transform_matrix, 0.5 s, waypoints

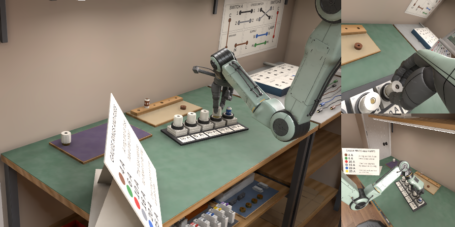R 506 -250 87, 1 0 -100, 19 -98 1, 25, tips 20 33 148, 31 77 150, 8 77 149, -13 52 68. Base. Camera -129 1282 723, 45 -81 -38, -86 -51 8
matrix: 0.982 0.190 0.008 0.506 0.190 -0.982 -0.004 -0.250 0.007 0.005 -1.000 0.087; gripper: 0.025; thumb: 0.020 0.033 0.148; index: 0.031 0.077 0.150; middle: 0.008 0.077 0.149; ring: -0.013 0.052 0.068
base: 0.000 0.000 0.000

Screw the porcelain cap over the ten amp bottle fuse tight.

matrix: 0.987 -0.163 0.003 0.505 -0.163 -0.987 -0.006 -0.250 0.004 0.006 -1.000 0.088; gripper: 0.010; thumb: 0.021 0.050 0.144; index: 0.030 0.069 0.147; middle: 0.007 0.069 0.146
